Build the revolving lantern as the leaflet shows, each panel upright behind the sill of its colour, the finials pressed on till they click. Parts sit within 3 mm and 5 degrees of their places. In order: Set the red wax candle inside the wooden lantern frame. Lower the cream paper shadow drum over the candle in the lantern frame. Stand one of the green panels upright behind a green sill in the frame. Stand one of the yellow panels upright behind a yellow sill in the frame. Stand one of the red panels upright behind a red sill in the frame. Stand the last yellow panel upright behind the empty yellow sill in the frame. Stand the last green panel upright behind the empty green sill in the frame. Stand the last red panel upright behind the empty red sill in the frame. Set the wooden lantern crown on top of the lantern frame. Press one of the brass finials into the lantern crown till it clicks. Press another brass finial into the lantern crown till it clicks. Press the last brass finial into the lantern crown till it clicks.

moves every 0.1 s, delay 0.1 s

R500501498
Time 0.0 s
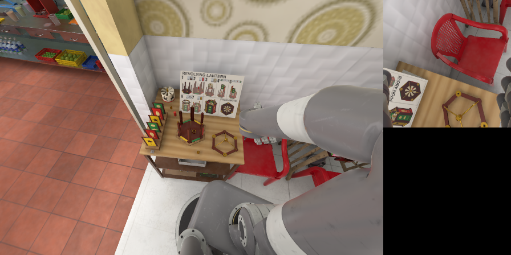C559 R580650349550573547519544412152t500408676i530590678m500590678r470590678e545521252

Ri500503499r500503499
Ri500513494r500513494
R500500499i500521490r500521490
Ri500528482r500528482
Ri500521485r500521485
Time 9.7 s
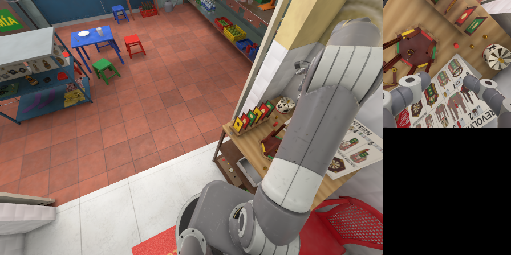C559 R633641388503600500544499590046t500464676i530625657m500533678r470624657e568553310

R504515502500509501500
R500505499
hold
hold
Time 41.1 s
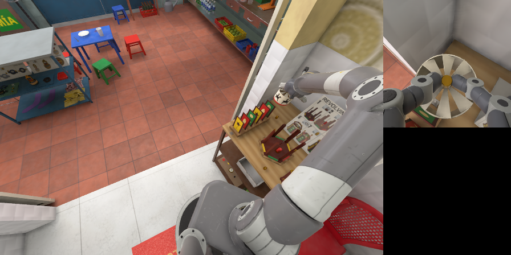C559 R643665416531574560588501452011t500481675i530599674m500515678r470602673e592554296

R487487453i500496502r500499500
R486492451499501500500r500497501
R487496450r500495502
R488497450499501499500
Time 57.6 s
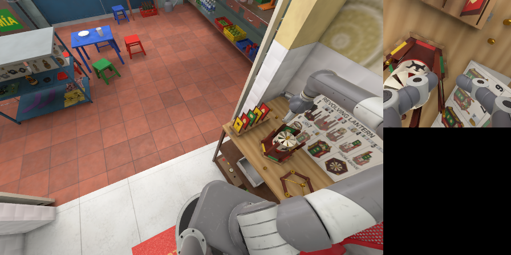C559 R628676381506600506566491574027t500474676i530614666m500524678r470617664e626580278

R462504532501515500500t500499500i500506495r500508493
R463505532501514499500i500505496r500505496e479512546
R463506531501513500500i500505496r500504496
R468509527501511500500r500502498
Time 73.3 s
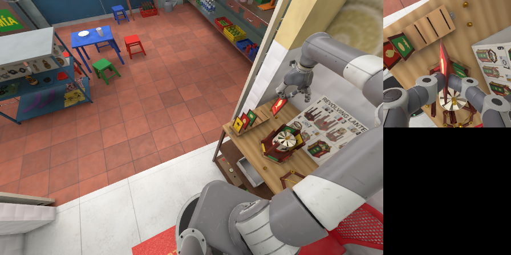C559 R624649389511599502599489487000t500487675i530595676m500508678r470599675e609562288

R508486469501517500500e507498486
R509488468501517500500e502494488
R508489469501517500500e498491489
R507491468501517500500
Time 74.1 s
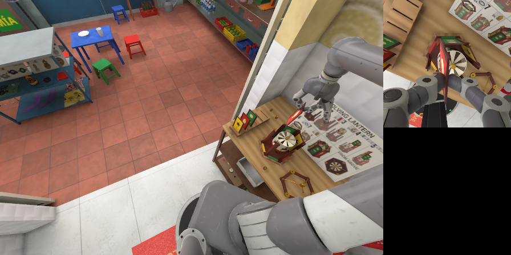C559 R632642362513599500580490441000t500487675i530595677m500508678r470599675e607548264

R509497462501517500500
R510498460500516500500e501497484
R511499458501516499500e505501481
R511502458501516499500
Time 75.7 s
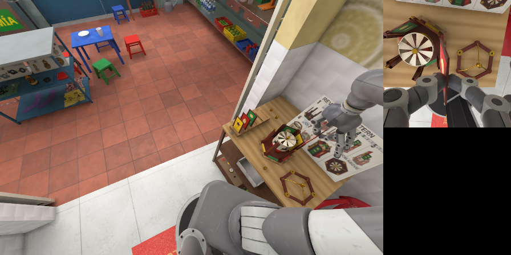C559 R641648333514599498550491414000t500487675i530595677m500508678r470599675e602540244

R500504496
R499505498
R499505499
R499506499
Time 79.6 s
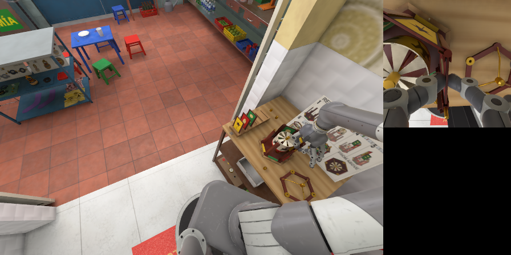C559 R643690335506599490549488414000t500486676i530595677m500509678r470599675e623563258

R497478500500497500500t500497499m500504499e500501502
R493473503500494501500t500492500i500509496m500509500r500507496e498498501
R484475509501490501500t500488500i500517491m500514500r500515491
R475480516501486501500t500490500i500518489r500515490
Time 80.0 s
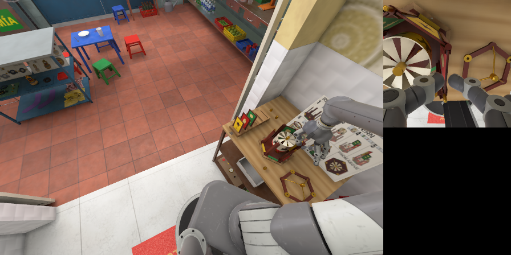C559 R641679336506599491555489417010t500481675i530599675m500515678r470601674e619558256

R470487519500484501500i500514490r500514490
R469492519500484502500t500497500i500512491r500512491
R470496518500484502500i500512491r500511491
R472498517501483501500i500509493
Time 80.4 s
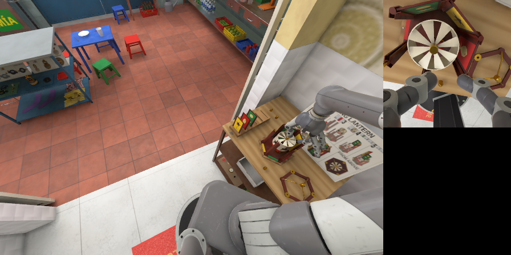C559 R629674345506600493574490433028t500473676i530617663m500525678r470620661e618557260

R473499517501483501500e507515520
R473500516501484501500r500505496e507516520
R474501515501484501500i500503497r500505496e505515521
R474500516501483501500e504515522
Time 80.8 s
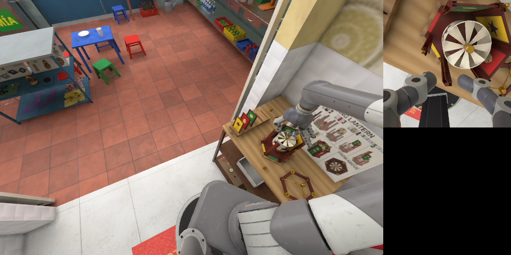C559 R617674352507600495589492455029t500473676i530622660m500525678r470621660e619560265

R475499516501483500500e504515523
R475499515501484500500
R475500515501484500500
R475500515501483500500
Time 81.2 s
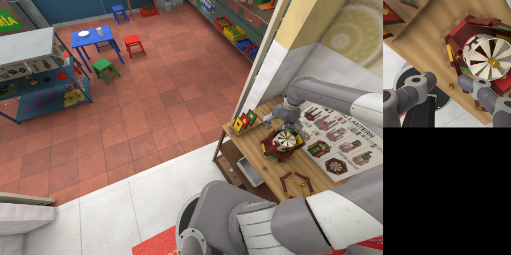C559 R605674361508600498598492482029t500473676i530622659m500525678r470625657e619563271

R474500515500483500500
R474499515500484500500
R474499516501484500500e500518525
R473500517501484500500e500520526
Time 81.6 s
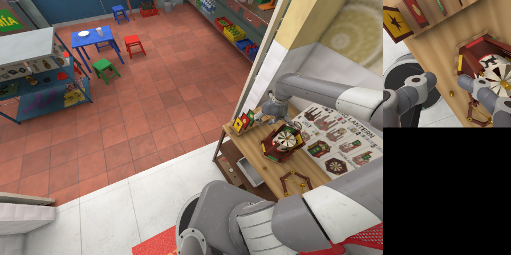C559 R595673367508600500600492505029t500473676i530622659m500525678r470625657e618566278

R472501517501483500500
R471502518501483500500
R470505519501484499500
R470509519500484499500
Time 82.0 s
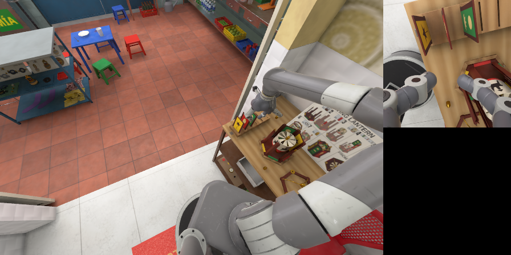C559 R582674375508600503595492530029t500473676i530622659m500525678r470625657e616571288

R473516516500485499500
R480522512501488499500e498529527
R488521505501493500500
R496517501501497500500
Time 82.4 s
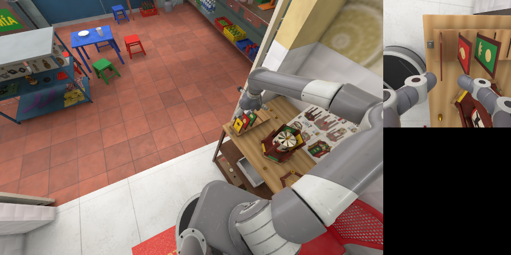C559 R572681382508600504587491549029t500473676i530622659m500525678r470625657e614579297

R499509499
hold
hold
R499504498t500504500i500502498m500496500
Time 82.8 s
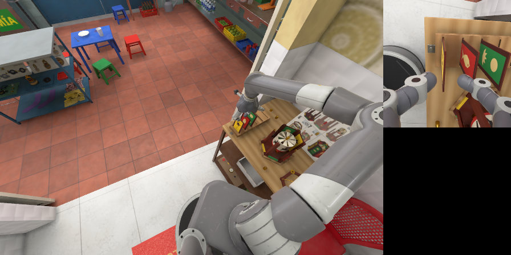C559 R572685382508600505586490550029t500473676i530622659m500525678r470625657e614580298

R498508498m500495500
R498511499t500504500m500495500
R499512499t500504500i500503497m500495500
R499511499t500504500m500495500
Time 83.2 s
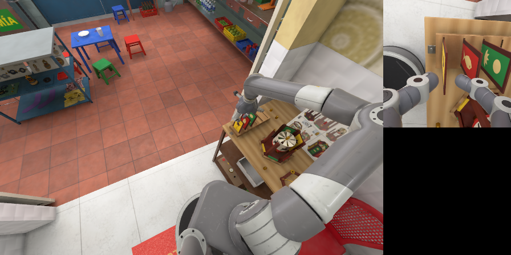C559 R571688382508600505586490550021t500477676i530621660m500520678r470625657e614582299

R499509498t500504500m500495500
R499506499t500504500m500495500
R499503499t500504500m500495500
Rt500504500m500495500
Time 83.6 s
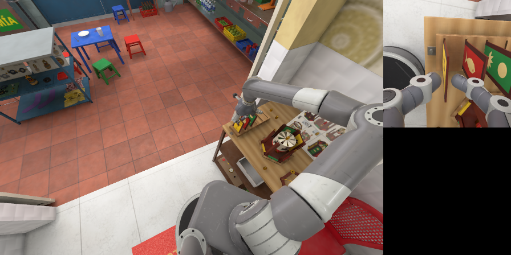C559 R571692382508600505586490550010t500481676i530621660m500514678r470625657e614584299

Rt500504500m500495500
Rt500504500m500495500
Rt500504500m500495500
Rt500504501
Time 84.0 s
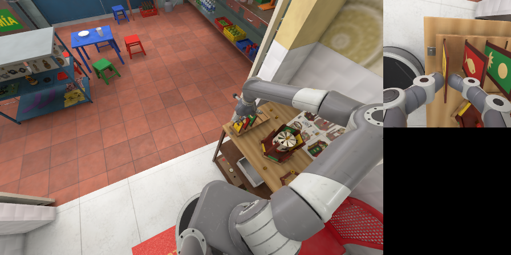C559 R571692382508600505586490550001t500485676i530621660m500510678r470625657e615584299

Rt500501499m500496498r500499501
R499495499t500504497i500501499m500491495r500497503
R499488499t500508496i500496503m500485493r500493506
R500478499i500493506m500486493r500492507e499498500
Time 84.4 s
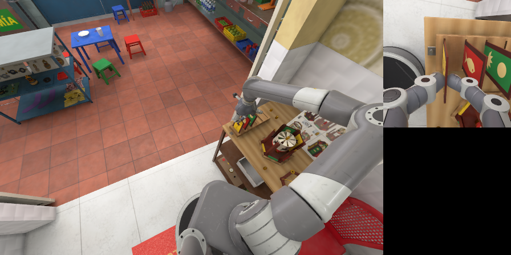C559 R571688382508600505586490550000t500486675i530617664m500507678r470621661e614582299

R501470498501502500500i500492506r500491507e499493497
R502462497501505501500i500495504r500492506e497485493
R504456495501506501500i500496503r500492506e495480491
R507454492501507500500i500495503r500492505e495479488
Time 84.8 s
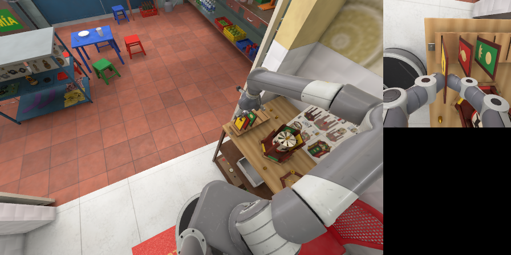C559 R573673381508599506589490545000t500486675i530611668m500507678r470612667e614572292

R511455489501508500500i500497502r500493505e496480485
R517457486501510500500m500487494r500496502e498481481
R521461482501510501500i500497502r500496502
R526467478501510501500i500497501r500500499
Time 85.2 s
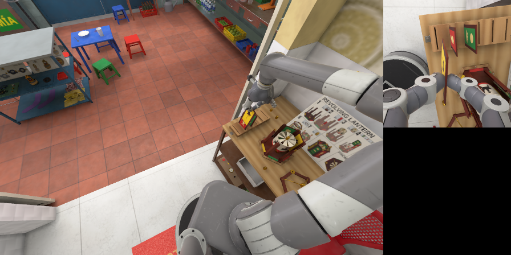C559 R580654375508599508594490532000t500486675i530608670m500507678r470604673e613560279

R530472475502510501500
R533477472502510501500
R535483470501510500500i500495503
R536488470501510501500i500493504e507500474
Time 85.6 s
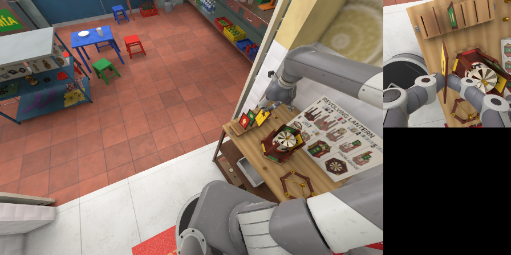C559 R594643364509599510598490517000t500486675i530604672m500507678r470601674e613552261

R536493470501509501500e509504474
R536497470501508501500e509506477
R533500471501507500500e508507481
R526506477500506500500
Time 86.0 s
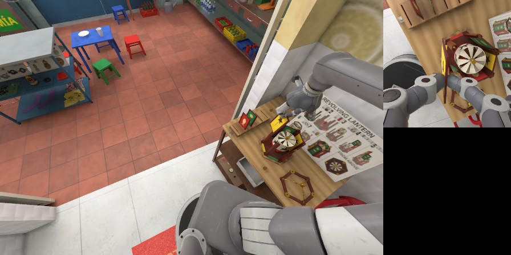C559 R610641352509599511599491504000t500486675i530598675m500507678r470601674e616552244

R518512484500504500500
R509516492500502500500
R502515497
R499509498
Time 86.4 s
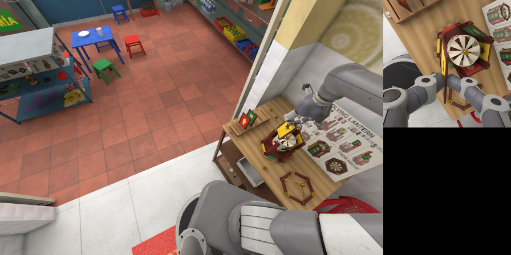C559 R616647348509599511600491500000t500486675i530598676m500507678r470601674e618555241

hold
hold
hold
hold
R499501499
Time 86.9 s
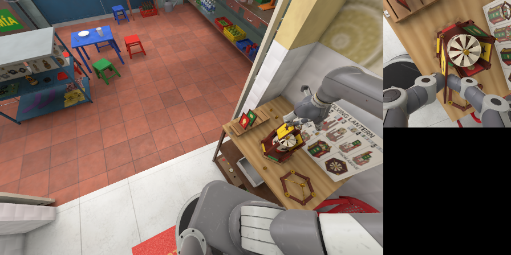C559 R616648347509599510600491500000t500486675i530598676m500507678r470601674e618555241

R499502498
R499504498
R499505499
R498506499
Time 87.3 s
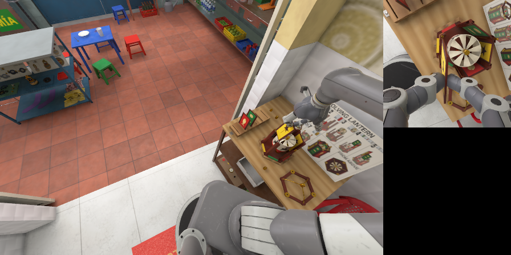C559 R616649347509599510600491500000t500486675i530598676m500507678r470601674e618555241

R498506498
R499505497
R500505497
R500504497
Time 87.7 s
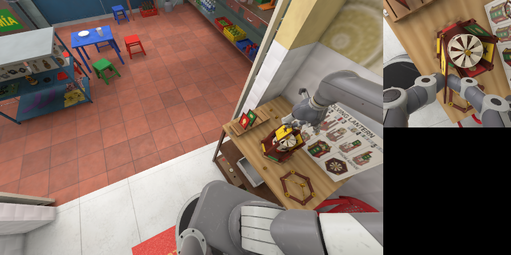C559 R616652347509599510600491500000t500486675i530598676m500507678r470601674e619556241

R499504497
R498504498
R498505499
R499505499
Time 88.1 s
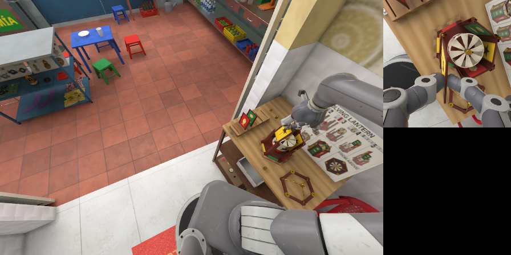C559 R616654347509599510600491500000t500486675i530598676m500507678r470601674e620557242

R499504499t500509496i500499500
R499503499
hold
Ri500498501
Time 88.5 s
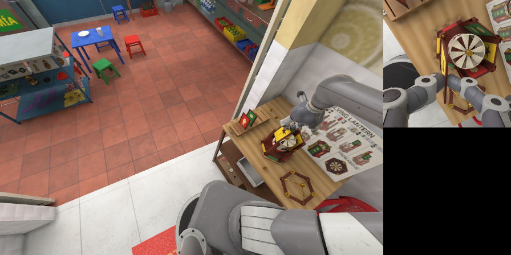C559 R616655347509599510600491500000t500486675i530596676m500507678r470601674e620557242

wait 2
R499503500499500500500
R499506503497500500500
R500510505496501501500
R500512507495501501500
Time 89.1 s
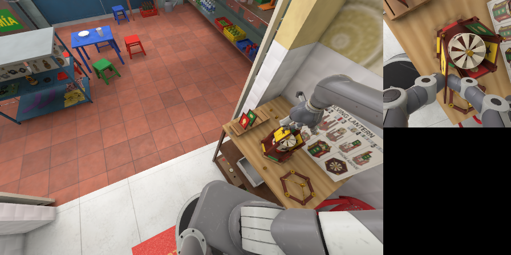C559 R616657348509599507600491500000t500486675i530595677m500507678r470601674e621558247

R500513506495500500500
R500514505496500500500
R499519502498500500500e510519524
R499525500e512522519
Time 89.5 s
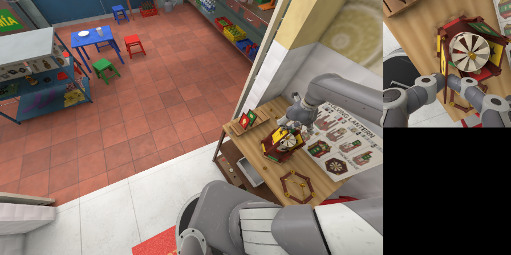C559 R616663350508600500600492500000t500486675i530595677m500507678r470601674e623562255

R499529499e512522518
R499531499e511523518
R498532499e511524518
R499531499
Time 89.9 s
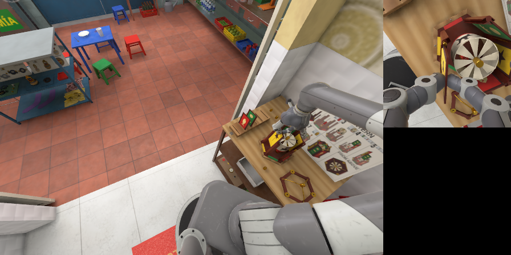C559 R616678351508600500600492500000t500486675i530595677m500507678r470601674e627570258

R500527499
R499522499
R499516499
R499511498
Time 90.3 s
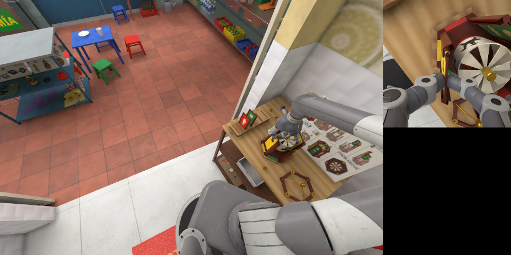C559 R616688351508600500600492500000t500486675i530595677m500507678r470601674e629575261

R499506499
hold
R499500499
hold
Rt500506497m500491496r500505497
R500499499t500502499m500497499r500502499
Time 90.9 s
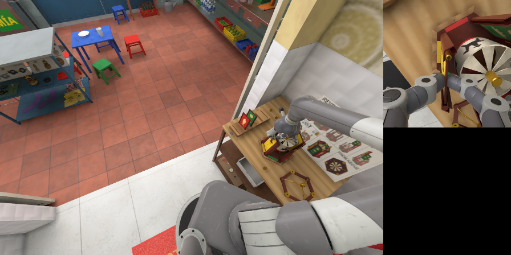C559 R616690351508600500600492500000t500486675i530595677m500507678r470602674e629576261

R500498499t500499500m500501500r500501500
R500493499t500498500m500502500r500499500
R499486500t500497500m500503500
R498477502500498500500t500496500m500504500r500498501e497498507
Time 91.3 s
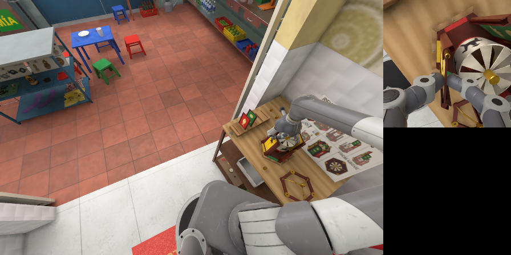C559 R616687351508600500600492500002t500484675i530595677m500509678r470601674e628573260

R496472506500496500500t500487500i500515492m500514500r500511494e497498508
R490474518500493500500t500489500i500517491m500514500r500516489
R484479531500490500500t500492500i500517490r500518487
R478487540500487500500i500514490m500506500r500513490
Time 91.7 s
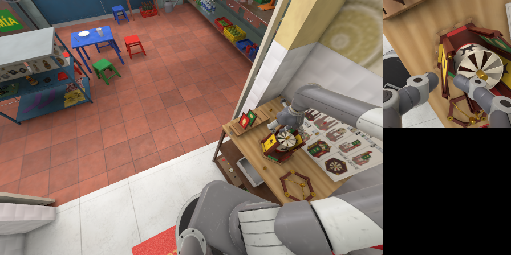C559 R612675359508600502599492511026t500474675i530610669m500522678r470614666e626571265

R476494543500486500500i500511492r500510492
R477497544500485499500i500511491e493524551
R477500544500485499500r500504496e491527550
R477504544501486499500r500502498e488527549
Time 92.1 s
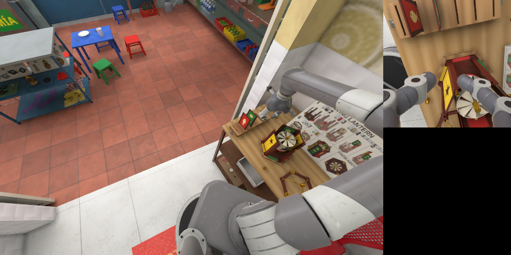C559 R602673379508600502594492533029t500473675i530622659m500525678r470623658e622577283

R477509541501487499500i500502498e486529547
R481516533501489499500
R487523523501492499500i500501499
R494522512502495499500
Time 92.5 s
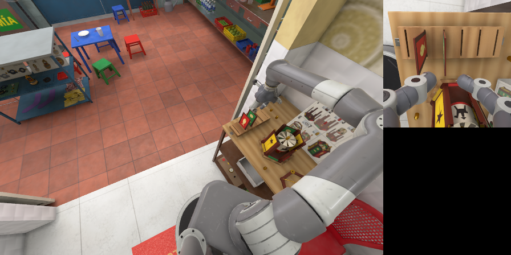C559 R594681395508600503586491549029t500473675i530624657m500525678r470624657e617586297

R498518503
R500510498501499500500
R500503498
hold
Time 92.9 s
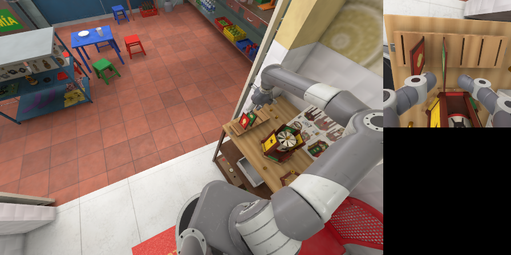C559 R594685395508600504586491551029t500473675i530624657m500525678r470624657e618589299

hold
R499504498t500504500m500496500
R499508499
R499511499m500496500
R499512499t500504500m500495500
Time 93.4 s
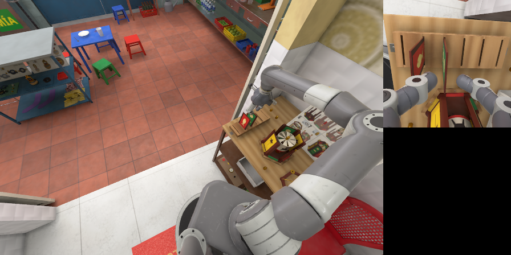C559 R594687395508600504586491551023t500476675i530624657m500522678r470624657e618591299

R499511499t500504500
R499508499m500496500
R499506499t500504500m500495500
Rt500504500
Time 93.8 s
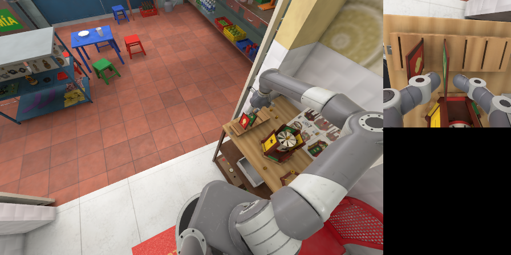C559 R594691395508600504586491551015t500479675i530624657m500518678r470624657e618593300

Rm500495500
R500501499t500504500m500495500
Rt500504500m500495500
Rm500495500
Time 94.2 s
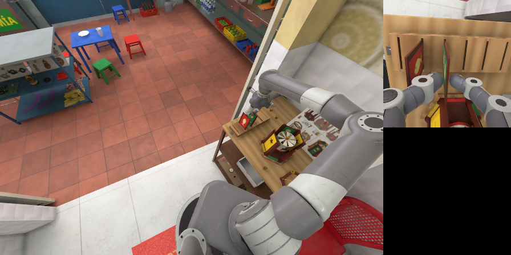C559 R594692395508600505586491551006t500483675i530624657m500512678r470624657e618593300

Rt500504501m500495500
R499499498t500504501
R499493498t500501499m500497498
R499486499t500504497i500495504m500491495r500496504
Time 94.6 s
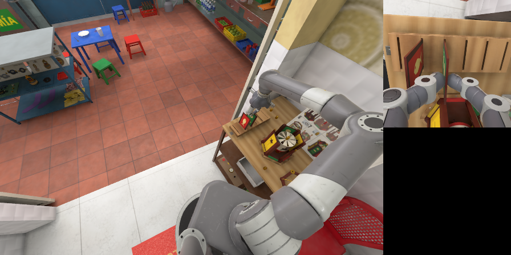C559 R594691395508600505586491551000t500486676i530624657m500509679r470624657e618592299

R499476499t500507496i500493506m500486493r500493506e497499503
R500466498500498500500t500508496i500493506r500493506
R501458495501496501500i500492506m500487494r500492506
R503453491501495501500t500508497i500492506r500492506
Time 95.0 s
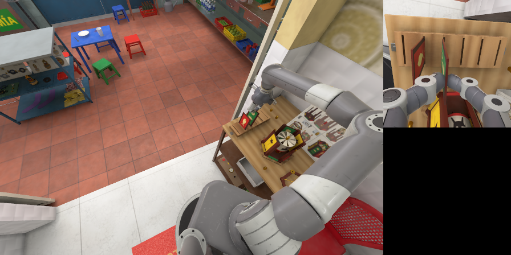C559 R594677394508600506584490553000t500486675i530617663m500508677r470617663e618585295

R506452486500494501500i500492506r500492506
R509454482500493502500i500492505r500492505e504488485
R512458476500492502500i500492505r500492505e508492480
R515461470500492502500i500492505r500492505e508492476
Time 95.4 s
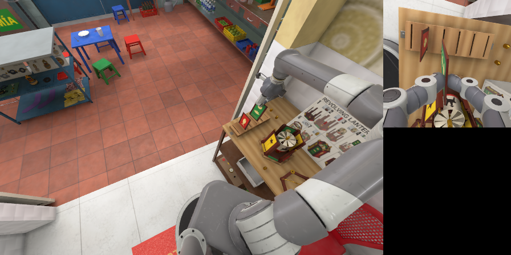C559 R597658388505600508579491561000t500487675i530608669m500508677r470609669e621575284

R517466466501492502500i500492505r500492505e509493472
R518470463501491501500i500492504r500492504e511496469
R520476459500491501500e512501468
R522481457500492502500
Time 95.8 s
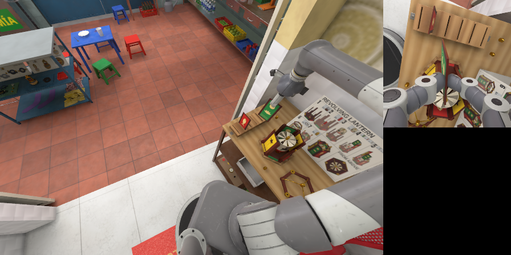C559 R606643371503599510569491572000t500487675i530598675m500508677r470598675e626571264

R523485456500492502500i500497501r500496501
R524488454500492502500
R523492454500492502500
R523496454501492501500
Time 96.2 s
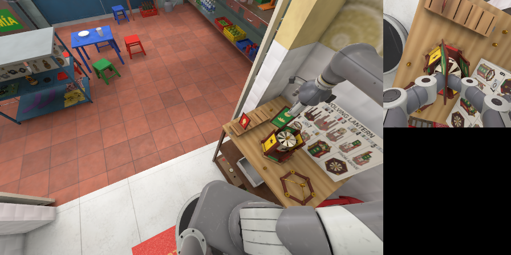C559 R617637352499599512560491579000t500487675i530595676m500508677r470594676e630572242

R523502455501493501500e508520467
R521508457500494501500e508523472
R515518468500495501500e508524484
R510525480499496501500e509524495
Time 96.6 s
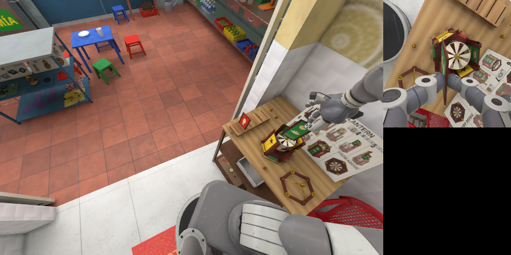C559 R626640336497599514552489585000t500487675i530595676m500508677r470594676e632581224

R504525491
R499520498499499500500
R496511501
hold
